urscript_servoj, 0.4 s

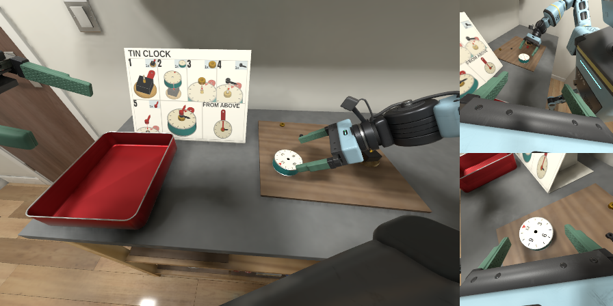R joints 25 131 -20 130 24 19 -109, 444 -311 935, 47 59 -65, 78 -62 0, 110. L joints 100 40 -27 103 -54 87 -32, 452 135 1142, -17 -90 -41, -98 19 -2, 110. Torso joints 337. Base. Camera 214 -24 1240, 67 -21 -71, -30 -95 0
servoj([0.4413, 2.2928, -0.3454, 2.2698, 0.4145, 0.3330, -1.9078]) # right
rq_move(0) # right
servoj([1.7486, 0.6967, -0.4800, 1.7965, -0.9474, 1.5154, -0.5555]) # left
rq_move(0) # left
set_torso([0.337])
set_base([0.000, 0.000, 0.0000])

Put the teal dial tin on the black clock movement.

servoj([0.3751, 2.2428, -0.2904, 2.2786, 0.4076, 0.2573, -1.9184]) # right
set_base([0.000, 0.000, 0.0001])
